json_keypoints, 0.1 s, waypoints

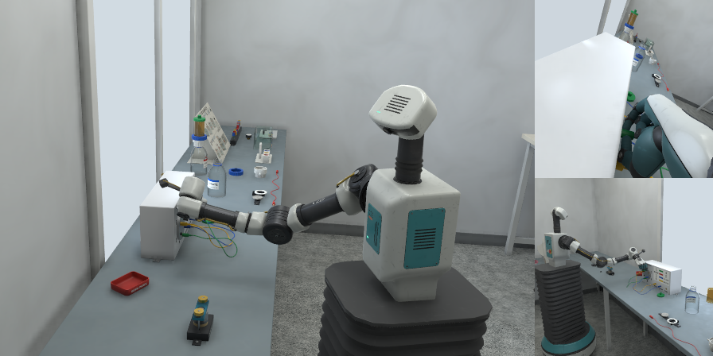R 506 -651 128, 17 -25 -95, -35 -92 18, 0, tips 13 37 104, 19 57 107, 7 45 63, -10 44 56, -22 42 51. Base. Camera 620 1159 896, -21 -93 -32, -98 20 5
{"arm": {"points": [486.0, -621.1, 242.8, 509.8, -641.6, 126.6, 502.8, -660.0, 130.1], "thumb": [13.1, 37.1, 104.4], "index": [18.7, 56.8, 107.4], "middle": [6.6, 44.8, 62.7], "ring": [-10.5, 43.5, 56.1], "little": [-22.0, 41.8, 50.5]}, "base": [0.0, 0.0, 0.000]}

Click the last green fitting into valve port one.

{"arm": {"points": [496.1, -620.2, 244.9, 519.9, -639.9, 128.5, 513.1, -658.4, 132.0], "thumb": [22.3, 61.3, 86.1], "index": [24.7, 31.1, 86.1], "middle": [6.6, 44.8, 62.8], "ring": [-10.6, 43.6, 56.1], "little": [-21.3, 41.4, 50.8]}, "base": [0.1, -0.1, 0.001]}
